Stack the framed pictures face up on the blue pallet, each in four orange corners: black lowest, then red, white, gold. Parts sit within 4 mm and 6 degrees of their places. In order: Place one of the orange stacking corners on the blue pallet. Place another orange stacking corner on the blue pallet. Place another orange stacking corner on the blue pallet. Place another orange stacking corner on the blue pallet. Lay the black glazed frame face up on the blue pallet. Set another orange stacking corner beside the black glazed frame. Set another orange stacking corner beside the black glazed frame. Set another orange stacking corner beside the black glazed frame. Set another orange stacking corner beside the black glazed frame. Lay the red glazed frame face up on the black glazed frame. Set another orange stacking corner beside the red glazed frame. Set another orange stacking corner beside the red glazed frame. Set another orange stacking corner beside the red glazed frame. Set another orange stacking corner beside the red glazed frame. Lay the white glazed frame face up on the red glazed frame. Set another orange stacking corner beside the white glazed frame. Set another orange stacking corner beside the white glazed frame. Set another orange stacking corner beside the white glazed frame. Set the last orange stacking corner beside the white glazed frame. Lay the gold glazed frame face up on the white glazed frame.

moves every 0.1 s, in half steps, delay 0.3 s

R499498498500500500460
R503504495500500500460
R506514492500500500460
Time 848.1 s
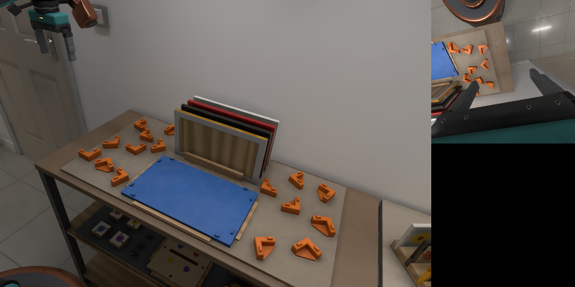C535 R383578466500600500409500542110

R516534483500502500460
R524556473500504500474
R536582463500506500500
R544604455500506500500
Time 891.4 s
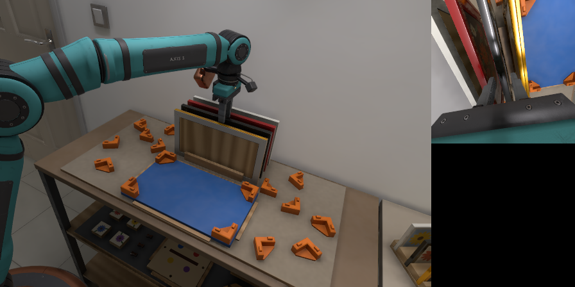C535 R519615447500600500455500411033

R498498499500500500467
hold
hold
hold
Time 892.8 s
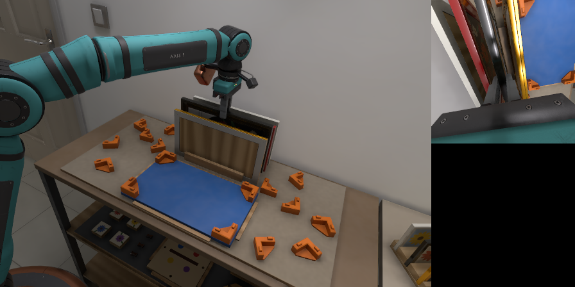C535 R519606446500600501455501411014

R475356463525500485500
R471362456531502483500
R471378456535508484500
R473394455538516486500
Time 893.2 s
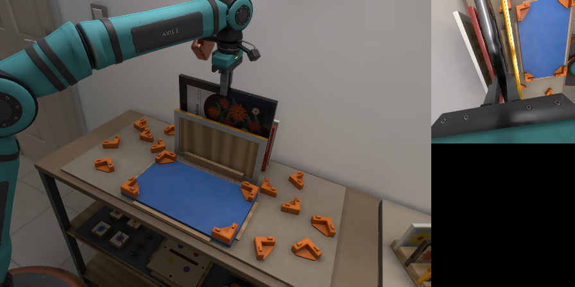C535 R516583443505599510455511411014

R477416461535526491500
R480436466532532495500
R484454471528538503500
R484464473526542505500
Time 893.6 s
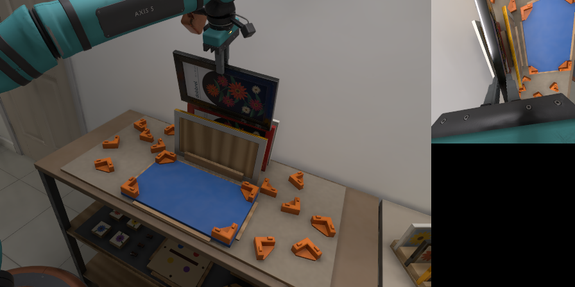C535 R513567437513595527452530417014

R483470467525544510500
R480474464523544510500
R478480458524542512500
R477486454524542512500
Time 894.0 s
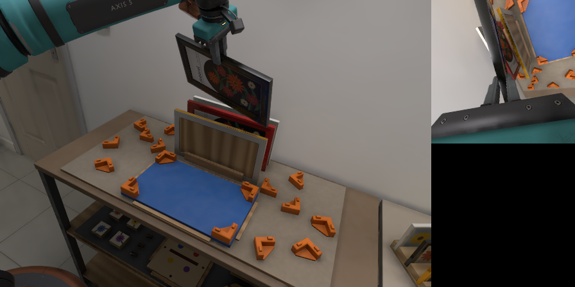C535 R510560432519590538435541436014

R476496451526540514500
R474502449526540514500
R473510447527540515500
R473516447527540515500
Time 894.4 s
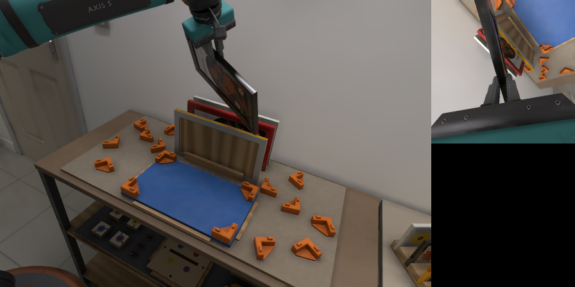C535 R508558425523586545419542459014

R476522449528540517500
R476526451528538517500
R477530452528538519500
R477532454528536519500
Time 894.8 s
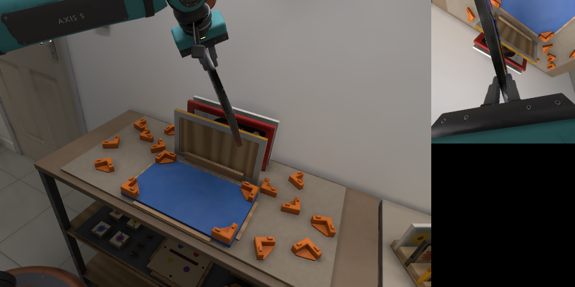C535 R503561416527580553408538489014

R475534455531536521500
R478536456531536521500
R478538456531536521500
R479540460529534523500
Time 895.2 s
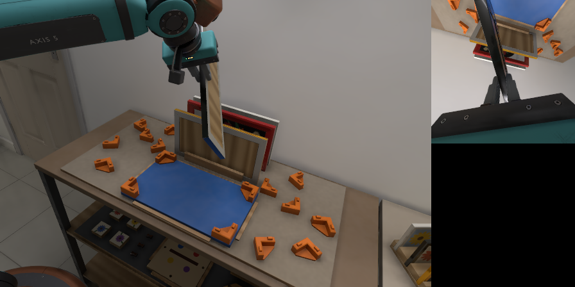C535 R501566410529575559405528511014

R479542462529532523500
R480542464530532525500
R480544464532532525500
R480544466532532525500
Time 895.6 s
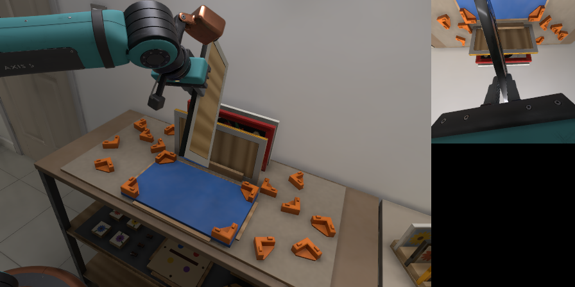C535 R497574402533568566407509536014

R480546466532530525500
R483548467532528527500
R483550469532528527500
R484550471533526528500
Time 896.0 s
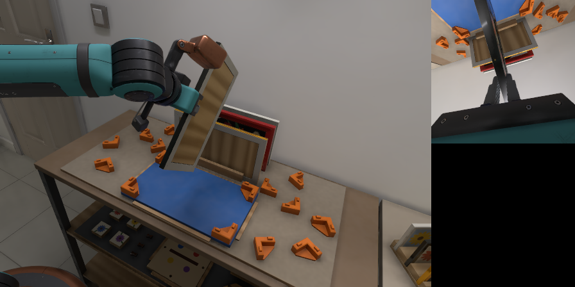C535 R494581397536561571416488552014

R484550473533526528500
R485550475533524528500
R487552476535524530500
R488552478535522530500
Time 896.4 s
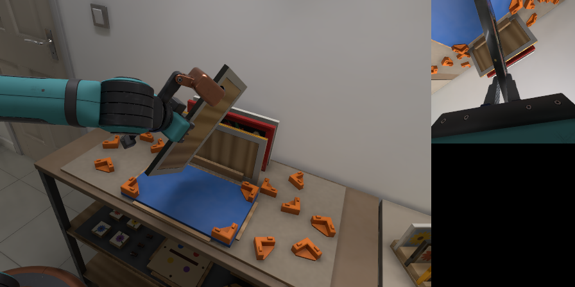C535 R492590392538553576428465560014

R488554478535522530500
R488554480533522530500
R489554482533520530500
R489554484536518532500
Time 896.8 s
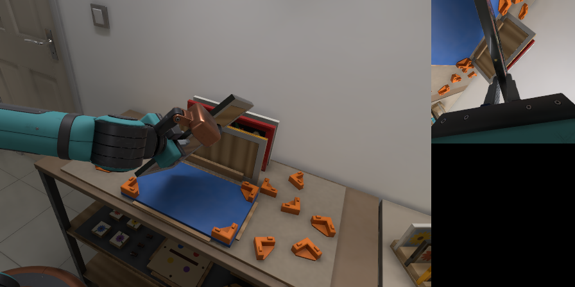C535 R491598389539546580443444560014

R490556486536518532500
R490556486536518534500
R491558488536516534500
R491560490536514534500
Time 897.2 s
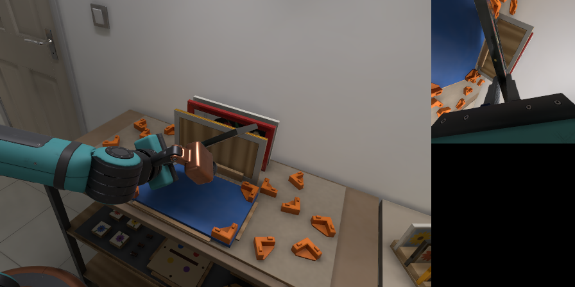C535 R489608387541538583461425553014

R494564491538514531500
R494570493537512529500
R493574498539510529500
R494576500536508527500
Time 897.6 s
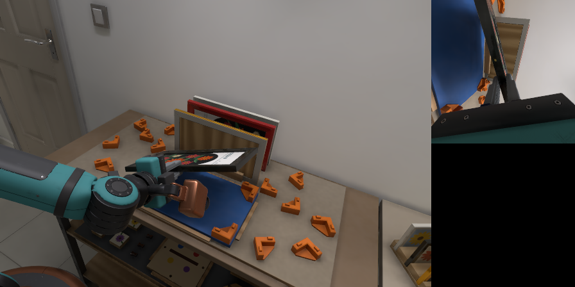C535 R488619385543528586485408537014

R496572499531506523500
R496560499523506515500
R498544499515502508500
R498526499
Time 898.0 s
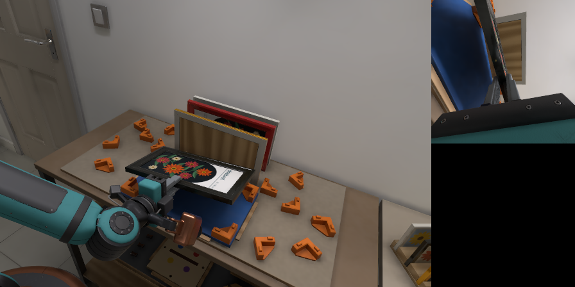C535 R487632385544517588502402518014

hold
hold
hold
hold
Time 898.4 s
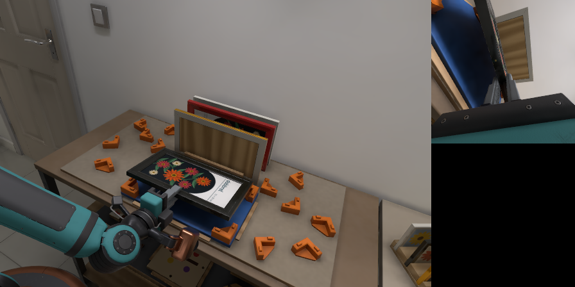C535 R487638385544514588507401513014

R498498499
R498504499
R498512499503502497500
R498520501
R498526501505502496500
R498528501
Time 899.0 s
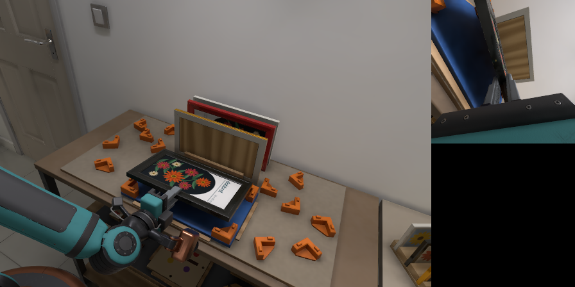C535 R487639385544515589507401513014

R498528501506500498500
R499524502
R499516502
R499510502
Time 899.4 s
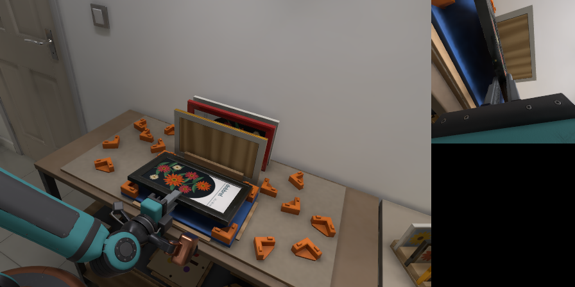C535 R487644385545513588506401512014

R498502501503500497500
hold
hold
hold
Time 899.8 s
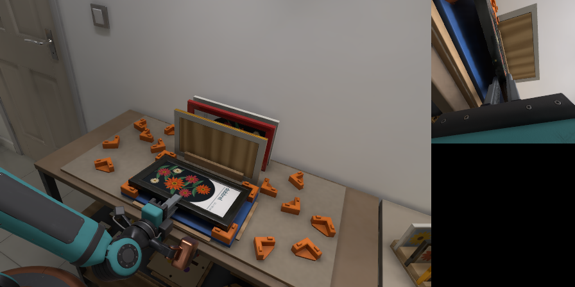C535 R488647385545512588506401511014

R498498499500500500513
hold
hold
hold
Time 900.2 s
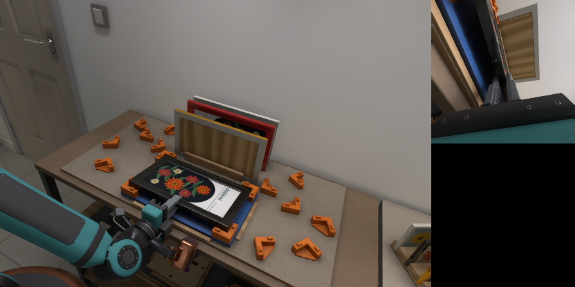C535 R488648385545512588505401510015

hold
R498496501498500501500
R498496501493500504500
R499498502484500509500
R499500502475500513504
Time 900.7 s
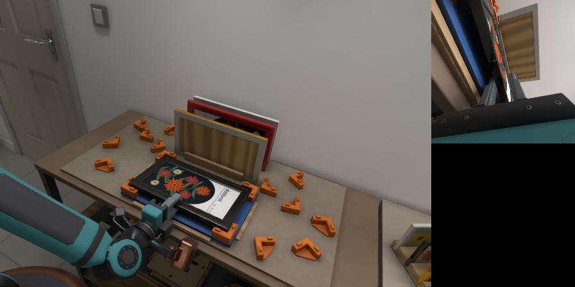C535 R488648385545512588506401511028

R501500504465498518500
R501500504458500522504
R503502503454500523500
R501502502454500523505
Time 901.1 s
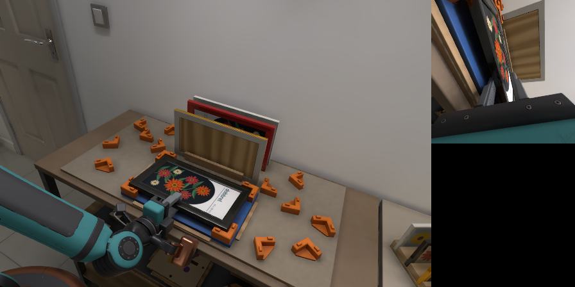C535 R488648386544525586512403522032

R500502500456500520500
R499504496458500520500
R495502489462502519500
R491500482465500516500
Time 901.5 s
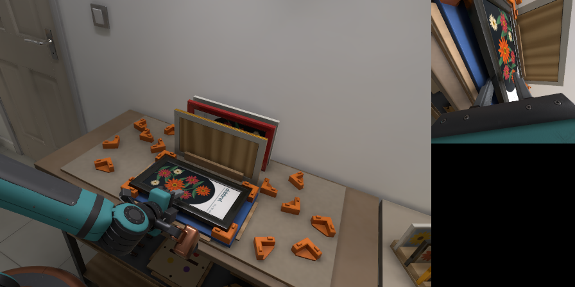C535 R488649387539548578522413543041

R489490476469500515500
R491478474471500514500
R505458474471500514500
R526446474469498515500
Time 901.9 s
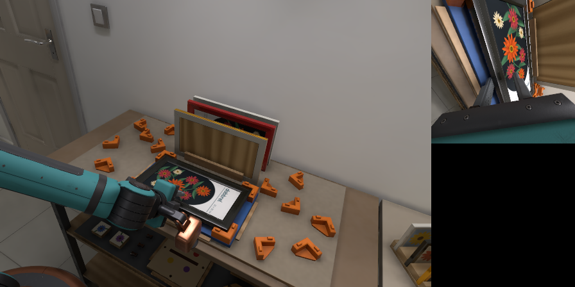C535 R487650384533570564531428562041

R561440479470494512500
R591444486472492510532
R617454489472490505500
R633466493474488505500
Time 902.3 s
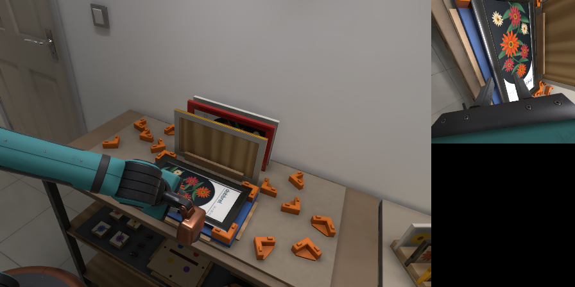C535 R489644381527580553536440572041

R641476493476486504500
R645484494476486504500
R645488492478486504500
R645492494476486504500
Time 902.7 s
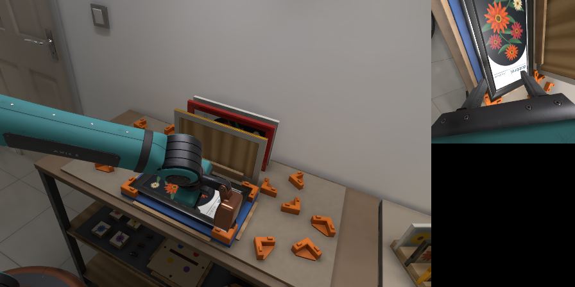C535 R511636379520589540533455583073

R645496494478484504500
R645500494476484504500
R643502492477484506500
R643504492477486506500
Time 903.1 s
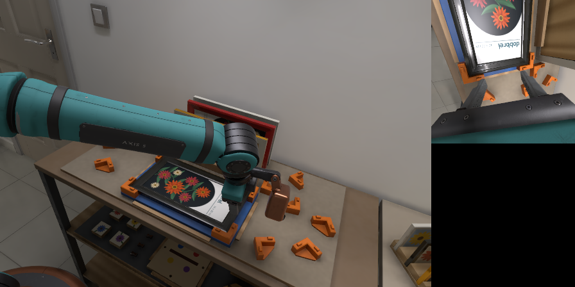C535 R535635378514595529526468591073

R643508492479486506500
R645512494479484506500
R643516494479484508500
R642522495479484508500
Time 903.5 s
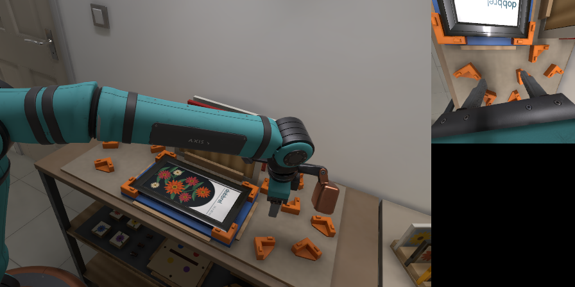C535 R559636377509598518519481596073

R635530494481486507500
R623536494483486507500
R598542494487490506500
R571542495490492503500
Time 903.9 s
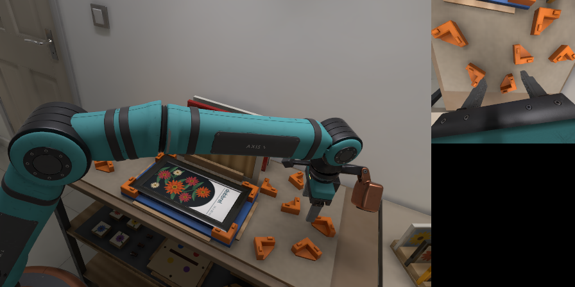C535 R580639377503600508512492599073

R539534498
R518520499
R504508499
R500504500500500500500
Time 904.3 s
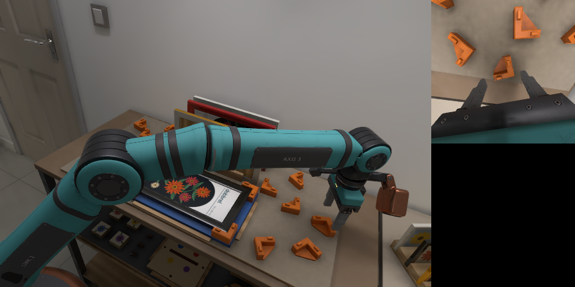C535 R597647376500600500506500600073

hold
hold
hold
hold
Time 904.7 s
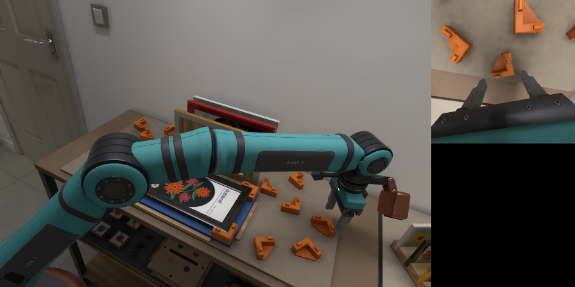C535 R598649376500600500505500600073

R498504499
R498516499
R498534499
R498544499
R498540499
R496528499
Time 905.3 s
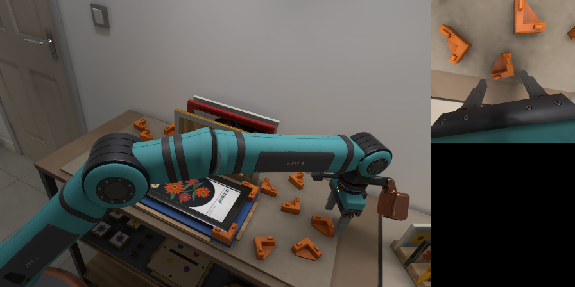C535 R598650376500600500505500600073

R498512499
hold
hold
R498498499500500500460
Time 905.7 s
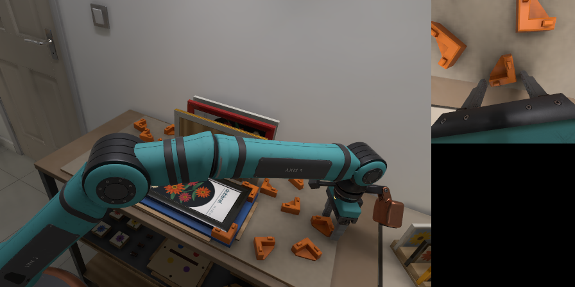C535 R598657376500600500505500600073

R498498499500500500460
R498496501500500500460
R498496501500500500490
R498496501500500500490
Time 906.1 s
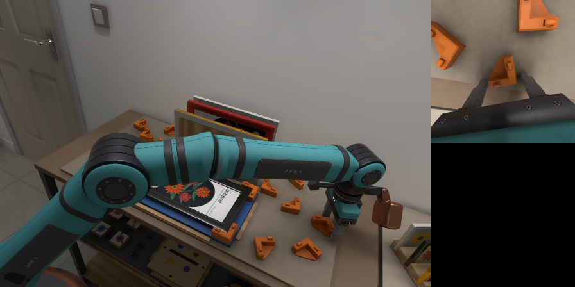C535 R598657376500600500505500600060

R498496499500500500490
hold
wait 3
R496488501
R492474502500502500500
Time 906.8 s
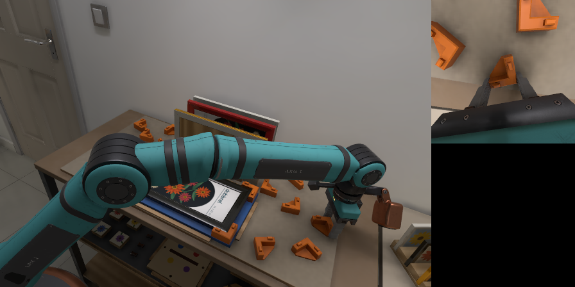C535 R598657376500600500505500600053

R482450509500508500500
R467428517500518500500
R446412529500528500500
R424406539500538500500
R402414550500542500500
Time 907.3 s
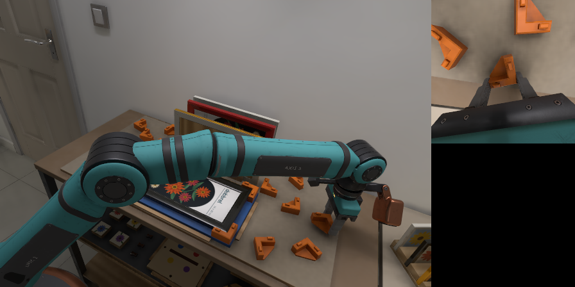C535 R597653377500600500508500600053

R385428556500544500500
R373450559500538500500
R367468561500530500500
R364488558500520500500
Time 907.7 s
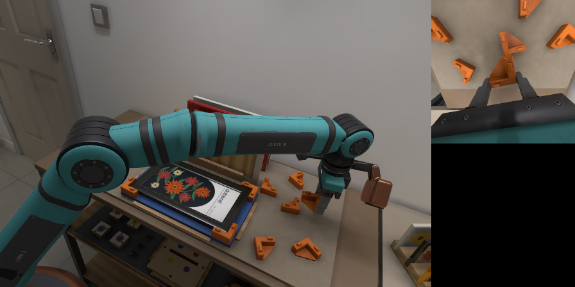C535 R585639383500600500528500596053

R364502558
R375518551500506500500
R392530544
R422538532
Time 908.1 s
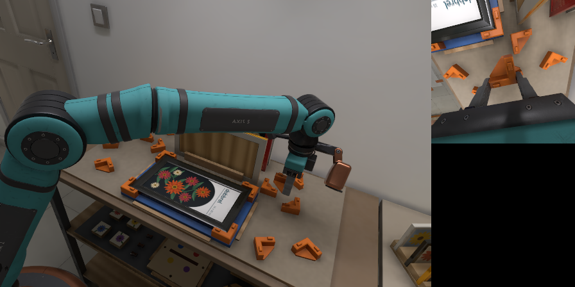C535 R563635393500600500544500590053

R448540520
R472532510
R486520504
hold
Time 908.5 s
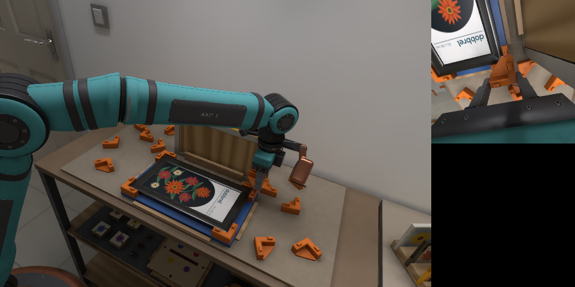C535 R547640400500600499545500589053

hold
R498498499
hold
hold
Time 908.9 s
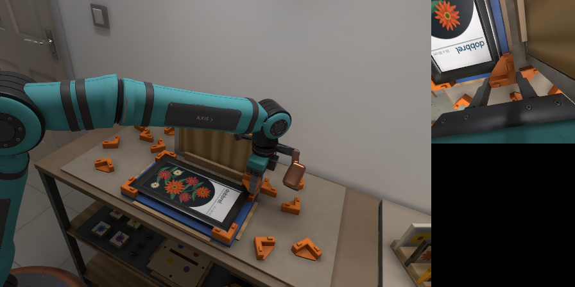C535 R545644401500600500545500589053

R498500499
R498506499502500499500
R498512499
R498516499
R498516499
R498512499
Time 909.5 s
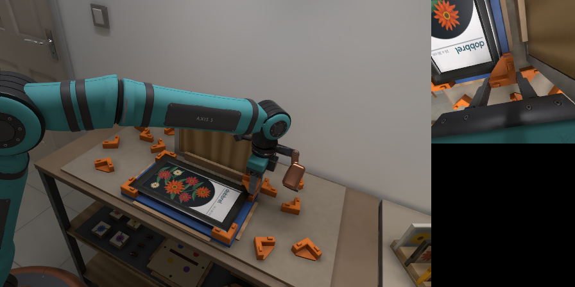C535 R545645401500600500545500589053

R498506499
hold
hold
R498500501500500500515
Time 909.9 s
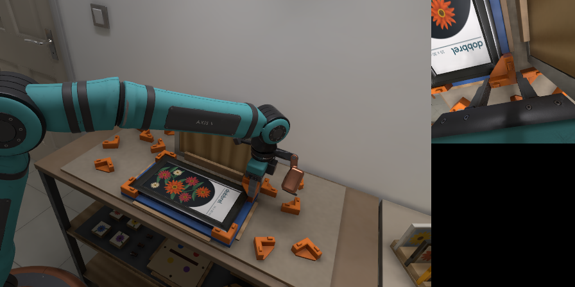C535 R545648401500600500545500589053

hold
hold
hold
R498488499
R498476499
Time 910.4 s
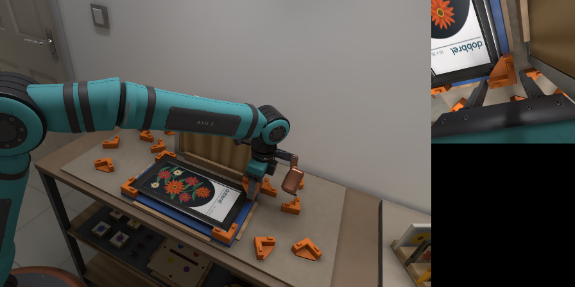C535 R545648401500600500545500589068

R501452496502500499500
R504426491504500499500
R521412486509498495500
R545416482518494491500
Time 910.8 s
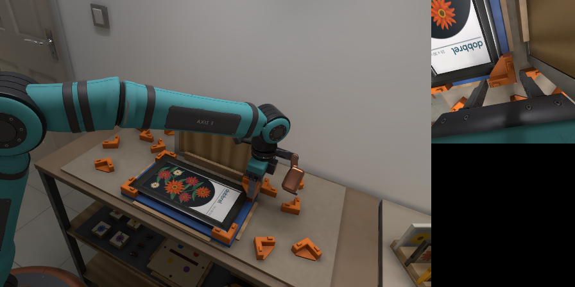C535 R545647401500600500545500589068

R565452497524492487500
R572504522529494486500
R563548547527496486473
R543572559524498487500
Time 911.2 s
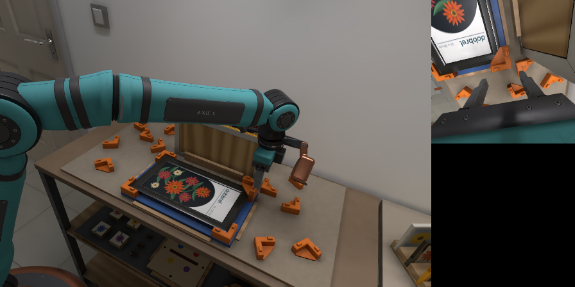C535 R549634399503600506544493590068

R526570549516500491500
R508554531
R502532514
hold
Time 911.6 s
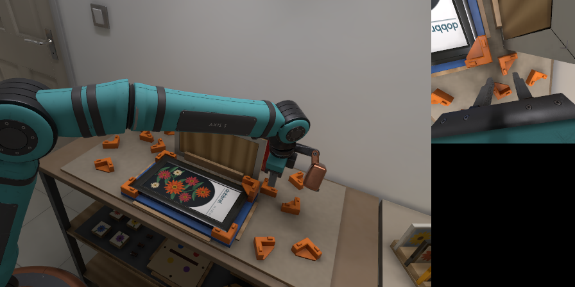C535 R559642407509597522540476589041

hold
hold
hold
R498506499
